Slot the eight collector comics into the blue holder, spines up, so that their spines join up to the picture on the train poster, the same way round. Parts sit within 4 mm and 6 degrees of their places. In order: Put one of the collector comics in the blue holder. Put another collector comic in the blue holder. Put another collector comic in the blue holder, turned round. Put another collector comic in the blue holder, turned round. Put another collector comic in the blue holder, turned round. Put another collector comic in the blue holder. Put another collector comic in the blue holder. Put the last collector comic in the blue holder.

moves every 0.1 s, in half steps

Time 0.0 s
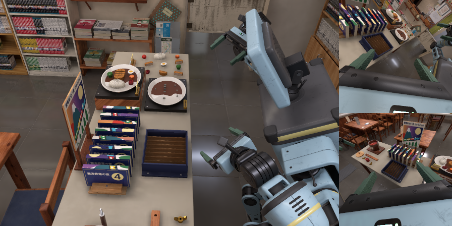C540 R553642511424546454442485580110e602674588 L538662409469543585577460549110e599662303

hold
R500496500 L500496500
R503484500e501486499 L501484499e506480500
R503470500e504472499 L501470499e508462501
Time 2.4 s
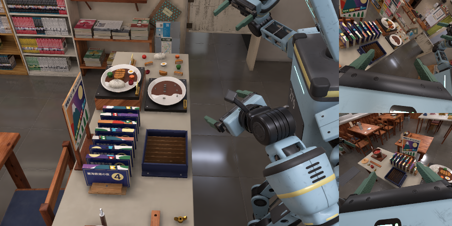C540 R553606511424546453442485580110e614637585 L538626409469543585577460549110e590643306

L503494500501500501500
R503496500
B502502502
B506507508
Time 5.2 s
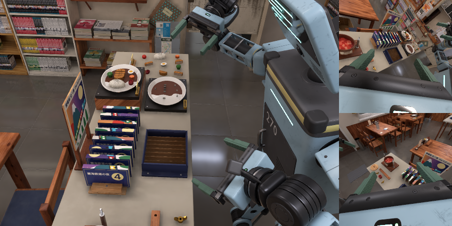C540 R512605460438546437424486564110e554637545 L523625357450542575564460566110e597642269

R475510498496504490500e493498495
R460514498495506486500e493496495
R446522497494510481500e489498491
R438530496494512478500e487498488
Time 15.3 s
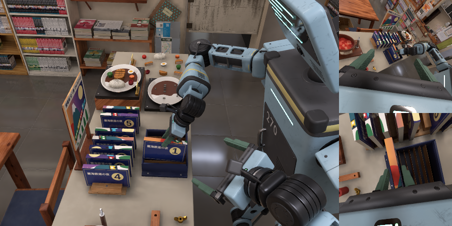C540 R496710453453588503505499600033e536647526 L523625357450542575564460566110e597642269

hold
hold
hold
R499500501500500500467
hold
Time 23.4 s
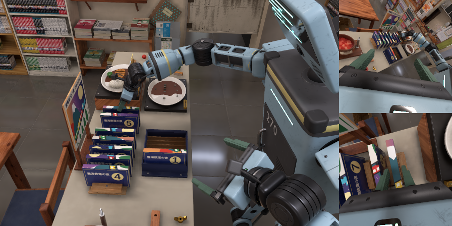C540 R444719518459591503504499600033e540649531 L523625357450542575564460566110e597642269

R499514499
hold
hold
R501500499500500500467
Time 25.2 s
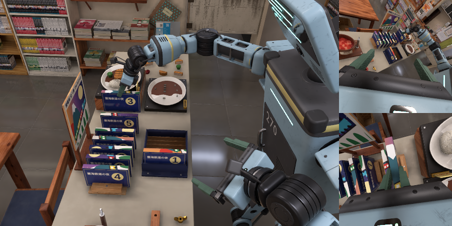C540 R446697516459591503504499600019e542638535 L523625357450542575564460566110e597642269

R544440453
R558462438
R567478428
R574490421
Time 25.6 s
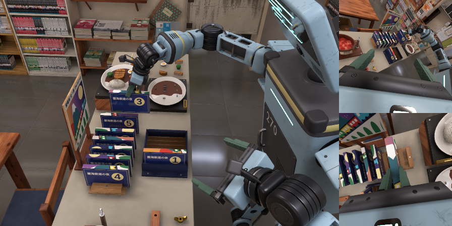C540 R459687502458591503504498600019e547634540 L523625357450542575564460566110e597642269

R577496418
R579500417e505492503
R577502415
R577502415
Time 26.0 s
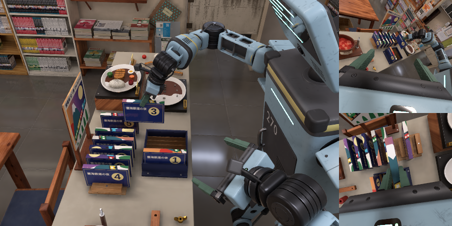C540 R473686486458591503504498600019e549633541 L523625357450542575564460566110e598642270

R577504418
R573506422
R568514426
R559532437e473508476
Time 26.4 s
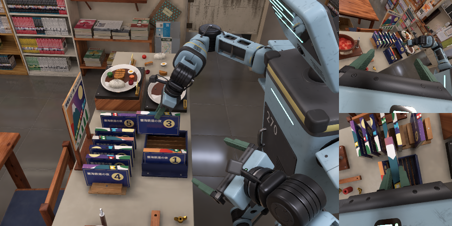C540 R491689467458591503504499600019e545634537 L523625357450542575564460566110e597642270

R547546450
R530558468
R518560481
R509554492
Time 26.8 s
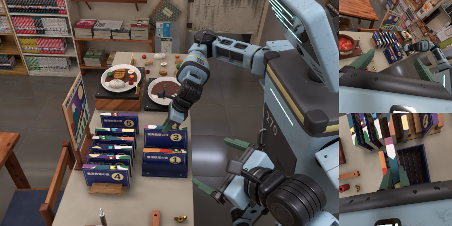C540 R497701461458591503504499600019e541639533 L523625357450542575564460566110e597642269

R503540497
R501524499
R500510500
R500502500
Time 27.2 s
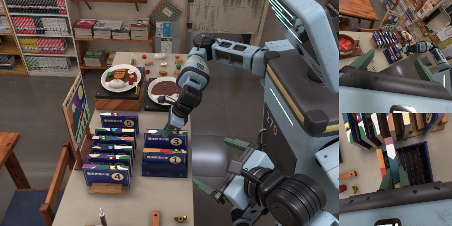C540 R497706461458591503504499600019e540643533 L523625357450542575564460566110e597642269

hold
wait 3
R500506500
R500518500
R500530500e499508499
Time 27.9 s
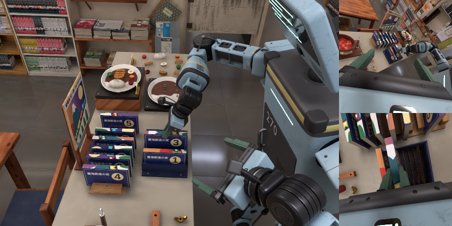C540 R497708461458591503504499600019e540644532 L523625357450542575564460566110e597642269

R500534500e500510497
R500524500e501510499
R501512501e501506501
R501506501e500502503
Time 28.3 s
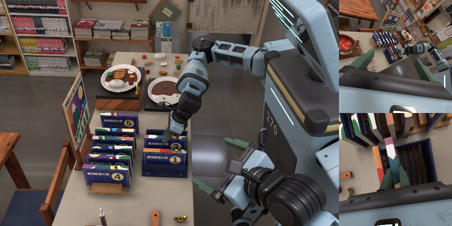C540 R497713461458591503504499600019e540646532 L523625357450543575564460566110e597642269

R500500500
hold
hold
R500502500
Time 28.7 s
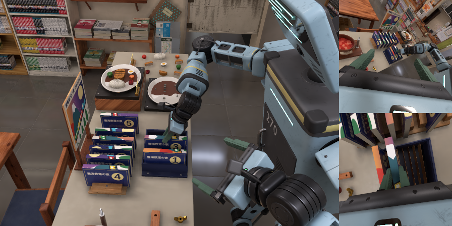C540 R497713461458591503504499600019e540646532 L523625357450542575564460566110e597642269

R500506500
R500514500
R501522499
R503526500
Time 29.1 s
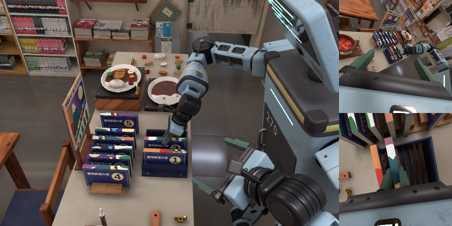C540 R497717461458591503504499600019e540647531 L523625357450542575564460566110e597642269

R501524501
R500516500
R500508500499500501514
hold
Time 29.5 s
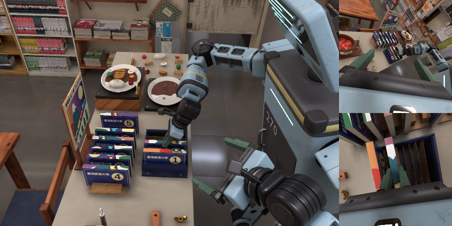C540 R497720461458591502504499600020e540649531 L523625357450542575564460566110e597642269

R500500500
hold
hold
hold
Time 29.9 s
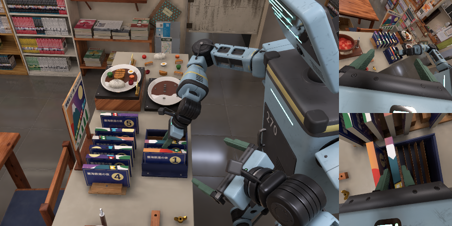C540 R497720461457590502504500600033e540649531 L523625357450542575564460566110e597642269

hold
R500496500
R500488500
R497472503
R493456507 L500500500
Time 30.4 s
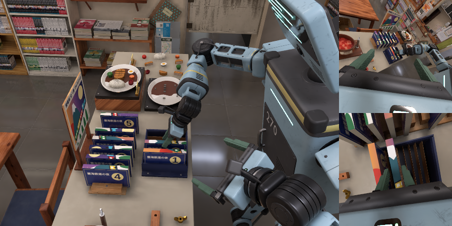C540 R497717461457590502504500600033e541648532 L523625357450542575564460566110e597642269

R479444516e505464512
R466444528
R445458543
R428478558
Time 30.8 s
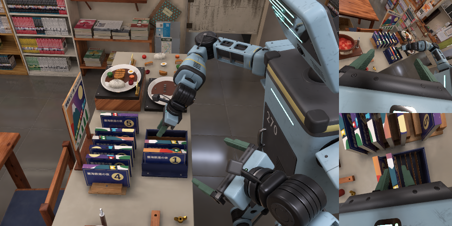C540 R489707467457590502504499600033e543642535 L523625357450542575564460566110e597642269

R418490567
R415498570501500499500
R414502571
R412500570500500500500e493494495
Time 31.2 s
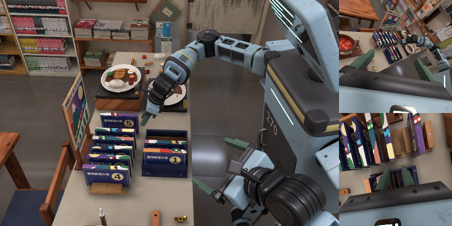C540 R471706482459591503504499600033e544641537 L523625357450542575564460566110e597642269

R412500570e488494489
R414502568500500500500e481500482
R420506566e479504476
R425510561
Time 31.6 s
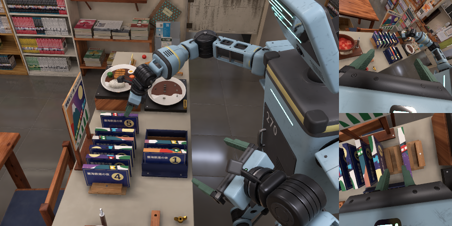C540 R455707495460591503504499600033e541640533 L523625357450542575564460566110e597642269

R440510547
R460516533
R478512517
R491506508
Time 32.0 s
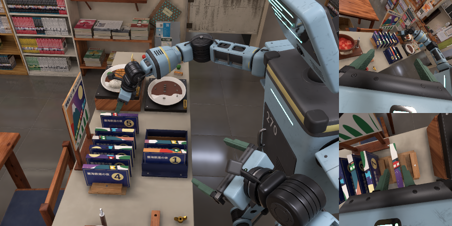C540 R444710505460591502504499600033e537642529 L523625357450543575564460566110e597642269

hold
R500502500
hold
hold
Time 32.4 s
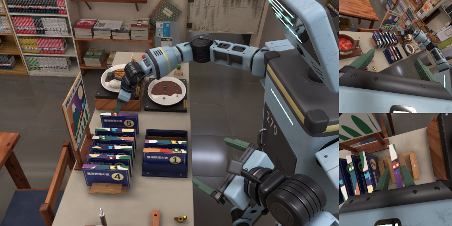C540 R443710505459591503504499600033e537643528 L523625357450542575564460566110e597642269

hold
R500504500
R500510500
R501526499
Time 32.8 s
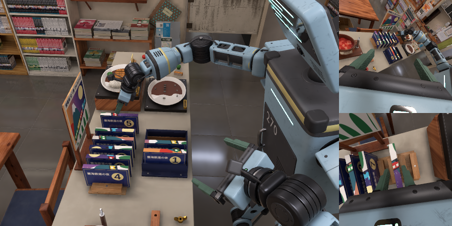C540 R443712505459591503504499600033e537643528 L523625357450542575564460566110e597642269

R500538500
R500544500
R500540500
R500526500
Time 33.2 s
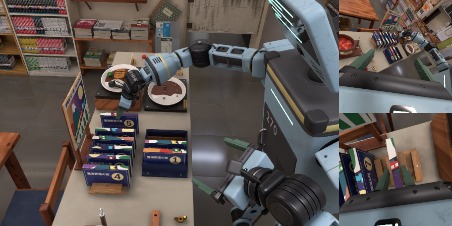C540 R444720505460591503504499600033e536647526 L523625357450542575564460566110e597642269

R500512500
R500504500
hold
hold
R500500500500500500467
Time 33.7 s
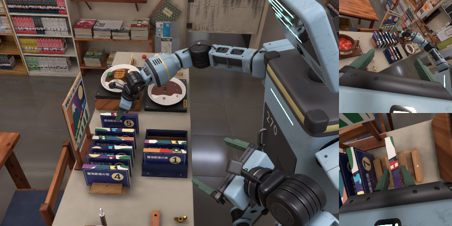C540 R443721505459591503504499600033e536648526 L523625357450542575564460566110e597642269

hold
hold
hold
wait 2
R500496500
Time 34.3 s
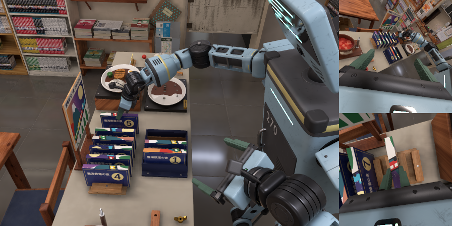C540 R443721505459591503504499600019e536648526 L523625357450542575564460566110e597642269

R500488500
R500468500
R500446500
R501422499
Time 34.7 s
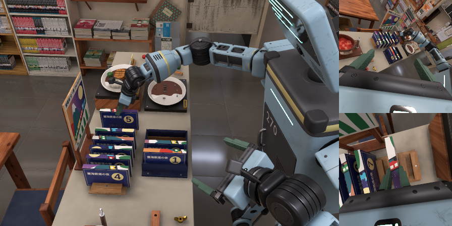C540 R444713505460591503504499600019e537645528 L523625357450542575564460566110e597642269

R503406497500496500500
R507400493500484500500
R516408488500472500500
R528426478500454500500
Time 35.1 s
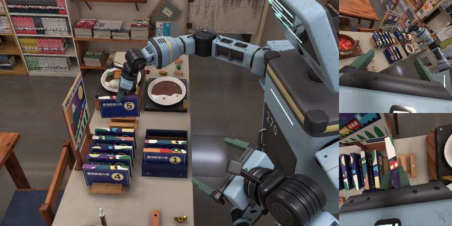C540 R446693503460591496489499599019e539637532 L523625357450542575564460566110e597642269

R537448470500434500500e525480528
R546470465500420500500e524490527
R553486461499414499500e521502521
R558494460499410499500e515508514
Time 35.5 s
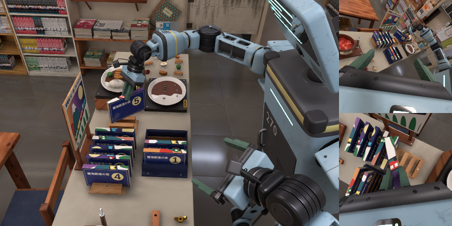C540 R455687496468592477441500581019e544635537 L523625357450542575564460565110e597643269

R559498461499410501500e508508506
R560502463500410500500e500510500
R559500464500408500500e493508493
R560504465500408500500e485506486
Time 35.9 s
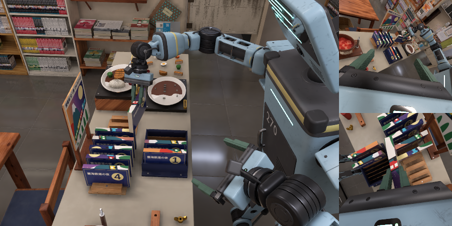C540 R469687487494591460401501517019e545637538 L523625357450543575564460566110e597643269

R559496467499410501500
R561500470500410500500
R563500471500408497500
R561500473500408500500
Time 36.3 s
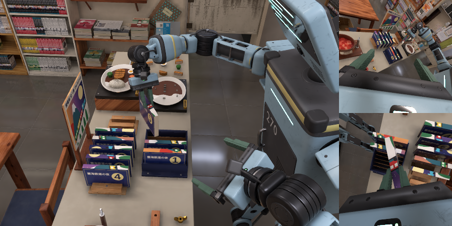C540 R483687481522591464413502451019e541638534 L523625357450543575564460566110e597642269

R558500472500410500500
R557504474500410500500
R555508478500412500500e480496475
R549522480500420500500e483502478
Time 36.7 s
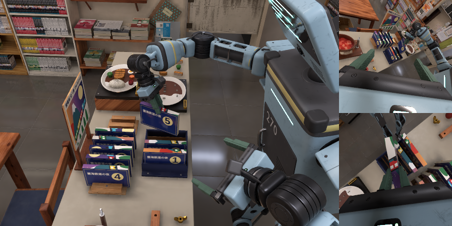C540 R495688475539591485462501408019e537638528 L523625357450542575564460566110e597642269

R541536483499430499500e484510479
R529556488500448497500
R519564491500468500500
R510560496500484500500
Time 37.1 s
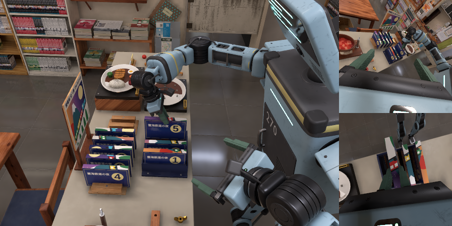C540 R500700473543590499495501400019e534642525 L523625357450542575564460566110e597642269

R504548499
R500528500
R500514500
hold
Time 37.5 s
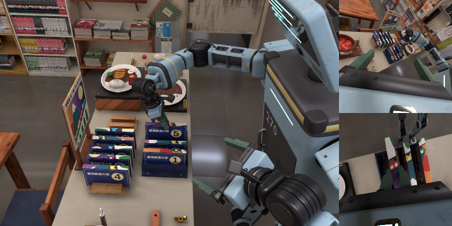C540 R501706473544590499496501400019e534645524 L523625357450542575564460566110e597642269

hold
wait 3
R500506500
R500516500499500501500
R500530500
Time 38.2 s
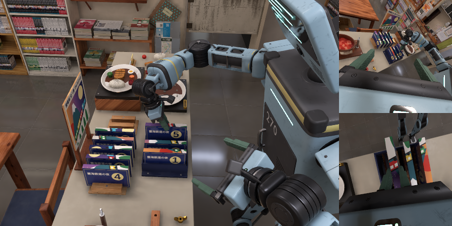C540 R501708473543590499496501400019e534646524 L523625357450542575564460566110e597642269

R500534500
R500526500
R500514500
hold
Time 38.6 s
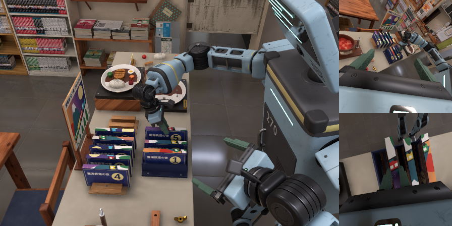C540 R501713473544590499496500400019e534649523 L523625357450542575564460566110e597642269

hold
hold
hold
hold
hold
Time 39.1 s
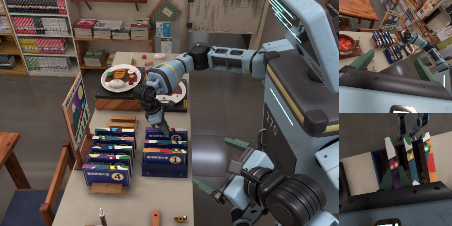C540 R501714473543590499496501400019e534649523 L523625357450542575564460566110e597642269

R499500499
R500504500
R500514500
R500522500
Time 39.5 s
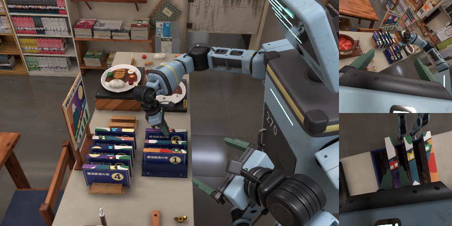C540 R501716473543590499496501400019e534650523 L523625357450542575564460566110e597642269

R500526500
R499524499
R501516499
R501508499500500500514
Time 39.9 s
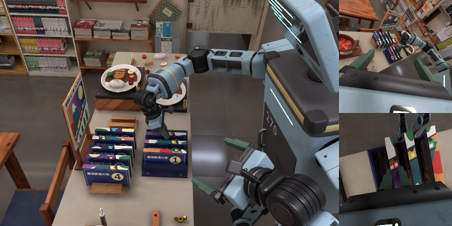C540 R501720473543590499496501400019e534652522 L523625357450543575564460566110e597642269

hold
R499502499
hold
hold
hold
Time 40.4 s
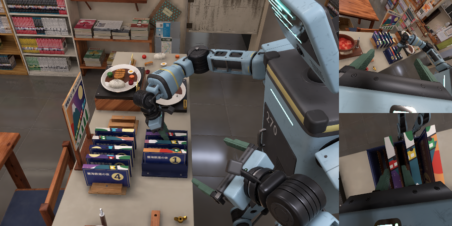C540 R501721473543590499496501400033e534652522 L523625357450542575564460566110e597642269

R501496501
R500488500
R497472500500504500500
R494456500500510500500
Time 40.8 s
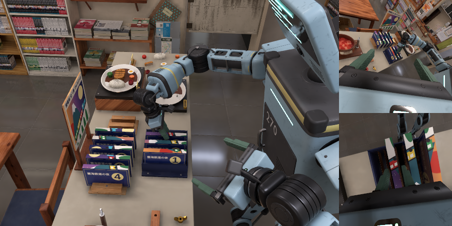C540 R501719473543590499496501400033e534651523 L523625357450542575564460566110e597642269

R484444500500526500500
R472442498500546500500
R456458496500568500500e505478512
R445476495500588500500
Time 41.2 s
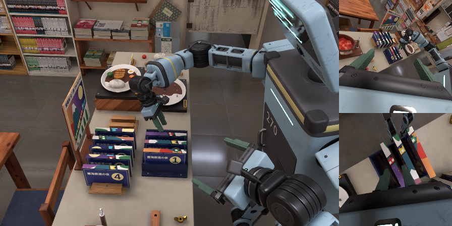C540 R495707472540590485463501407033e535646525 L523625357450542575564460566110e597642269

R435490499500600500500
R431498500500604500500
R429502501500606500500
R428500503500606500500
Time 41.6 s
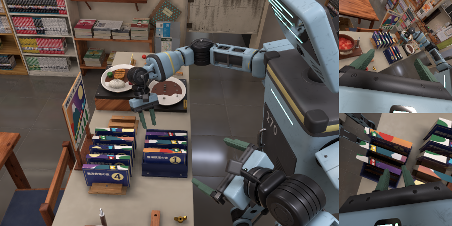C540 R480706472518591463409501459033e538647529 L523625357450542575564460566110e597642269

R429502504500606500500
R429502507501606501500
R430502509503604500500e502486506
R433502509500600500500e495484497
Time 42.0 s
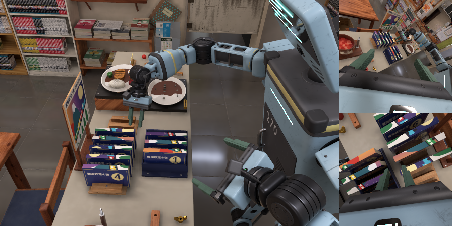C540 R465707474487592463407501536033e539645531 L523625357450542575564460566110e597642269

R436500512500596500500
R440500513500594500500
R440504513501594501500
R441508515500594500500
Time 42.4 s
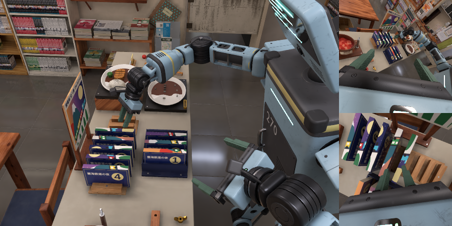C540 R453707476467592478445500584033e535643526 L523625357450542575564460566110e597642269

R450510513500584500500
R461512510500566500500
R477512507500544500500
R488508505501524499500
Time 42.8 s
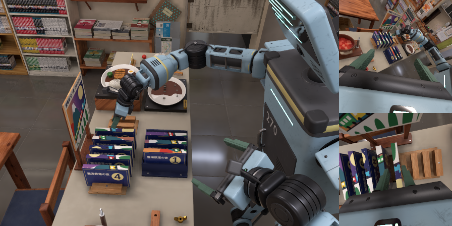C540 R442709479460592501500499600033e530644517 L523625357450543575564460566110e597642269

R497504503
R499502501501502501500
hold
hold
